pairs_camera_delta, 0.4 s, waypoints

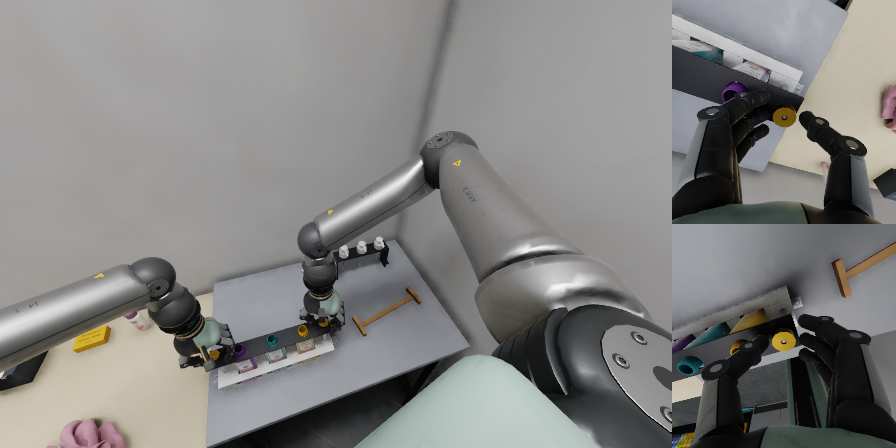R -35 272 700, 1 75 66, 100 -4 3, 35, tips 0 -27 145, 23 25 147, 0 25 147, -23 25 146. L -311 330 634, 0 74 67, -81 39 -43, 35, tips 0 27 145, 23 -25 147, 0 -25 147, -23 -25 146. Base. Camera 1660, 0 -75 -66

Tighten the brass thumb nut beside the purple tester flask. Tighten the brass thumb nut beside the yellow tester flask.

R: position x=-1 y=+0 z=+1 rotation rx=-0.1 ry=-38.3 rz=-33.7 grip=-8 thumb thumb_x=+0 thumb_y=+5 thumb_z=+0 index index_x=+0 index_y=-5 index_z=+0 middle middle_x=+0 middle_y=-5 middle_z=+0 ring ring_x=+0 ring_y=-5 ring_z=+0 | L: position x=+0 y=+1 z=+0 rotation rx=+0.0 ry=-38.4 rz=-34.2 grip=-8 thumb thumb_x=+0 thumb_y=-5 thumb_z=+0 index index_x=+0 index_y=+6 index_z=+0 middle middle_x=+0 middle_y=+6 middle_z=+0 ring ring_x=+0 ring_y=+5 ring_z=+0 | base forward=+0 left=+0 turn_left=+0.0
